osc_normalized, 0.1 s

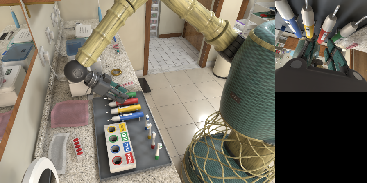R 681 -175 874, -74 6 -67, -8 -100 1, 34. Camera 826 460 1428, -25 -73 -63, -95 32 1

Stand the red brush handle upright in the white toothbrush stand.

[-0.018, -0.005, -0.044, 0.000, 0.000, 0.000, 0.39]
